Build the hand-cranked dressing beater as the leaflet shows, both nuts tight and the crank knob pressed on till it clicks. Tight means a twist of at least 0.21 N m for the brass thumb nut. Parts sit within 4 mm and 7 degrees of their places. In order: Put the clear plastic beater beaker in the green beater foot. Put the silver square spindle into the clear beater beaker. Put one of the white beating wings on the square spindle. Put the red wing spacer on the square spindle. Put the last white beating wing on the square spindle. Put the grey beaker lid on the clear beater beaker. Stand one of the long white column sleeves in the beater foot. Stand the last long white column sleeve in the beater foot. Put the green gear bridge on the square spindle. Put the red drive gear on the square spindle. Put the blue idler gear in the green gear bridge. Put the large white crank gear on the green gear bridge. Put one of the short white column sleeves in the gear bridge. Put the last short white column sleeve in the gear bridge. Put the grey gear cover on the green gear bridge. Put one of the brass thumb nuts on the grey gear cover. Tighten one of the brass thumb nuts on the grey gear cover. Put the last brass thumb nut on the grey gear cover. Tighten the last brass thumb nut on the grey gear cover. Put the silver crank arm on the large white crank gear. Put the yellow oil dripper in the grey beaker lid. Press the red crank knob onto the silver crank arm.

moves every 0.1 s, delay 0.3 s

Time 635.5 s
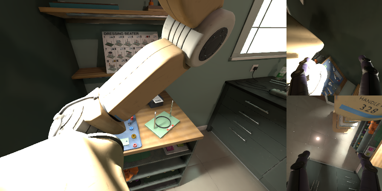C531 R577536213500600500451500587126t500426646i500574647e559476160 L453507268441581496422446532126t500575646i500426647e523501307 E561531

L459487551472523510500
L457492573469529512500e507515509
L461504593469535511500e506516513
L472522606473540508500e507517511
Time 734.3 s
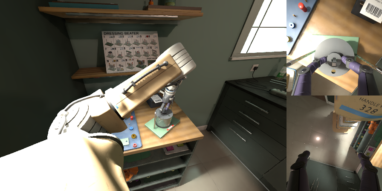C531 R577536212500600500451500587126t500426646i500574647e558476160 L535612386490599509568500573039t500528645i500472646e523521329 E561531

Lt500502500i500497500
Lt500502500
hold
Li500498501
hold
L499493499
L499482499
L493474502500504500500
L482472507501509501500t500501501
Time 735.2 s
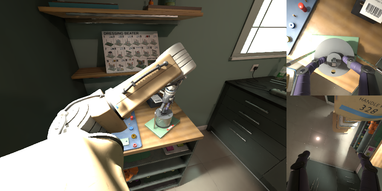C531 R577536212500600500451500587126t500426646i500574647e558476160 L535612386490599509568500573044t500530645i500469646e523520329 E561531

L468478515502516502500t500497501i500504500
L457490521503522502500
L450499525504525502500t500495500i500505500
L449502525505526503500t500495500i500504500
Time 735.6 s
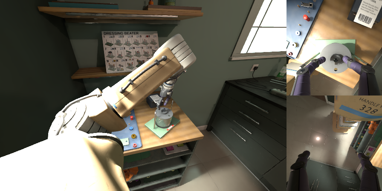C531 R576536212500600500451500587126t500426646i500574647e558476160 L528602390490599512577500563044t500531646i500470646e521515329 E561531

L448503525505526502500t500495500i500504500
L448503525505526502500t500499500i500501500
L446503525506527501500t500495498i500508498
L448503524506526500500t500499500i500502500
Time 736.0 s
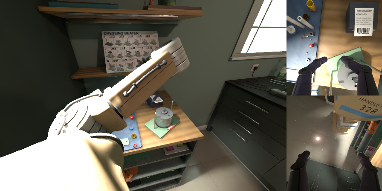C531 R577536212500600500451500587126t500426646i500574647e558476160 L506603402494598521596500530032t500524646i500475646e518518334 E561531

L449503524506525500500t500493499i500509498e464506531
L454504521505523500500t500487496i500517494
L462505517504519500500t500502501i500498501
L474507511503513500500
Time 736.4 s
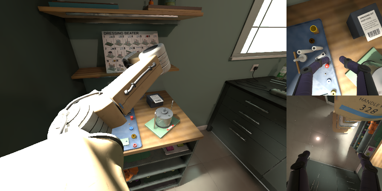C531 R577536212500600500451500587126t500426646i500574647e559476159 L484605413503595530600499491024t500521645i500480646e506522347 E561531

L486505505503507499500
L494501501502503499500
hold
hold
